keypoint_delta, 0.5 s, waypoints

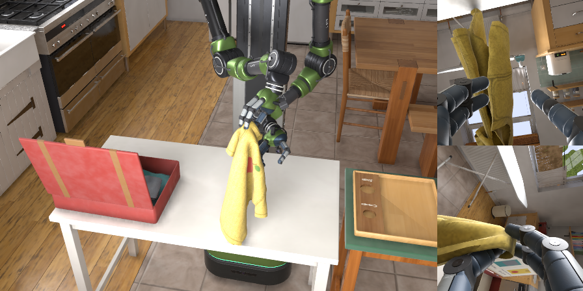R 73 770 1255, -64 38 -67, -34 -92 -20, 0, tips 0 -5 144, 12 3 147, -12 3 145. L 178 1005 1384, -21 26 -94, 92 -27 -28, 50, tips 0 34 145, 12 -33 146, -12 -33 146. Base. Camera 1232, -1 56 83, 100 1 0

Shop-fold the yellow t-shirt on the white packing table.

R570505442453507577450507582t500528481i500475485m500478488 L494530495506520503490482497i500500500m500500500 B500500500
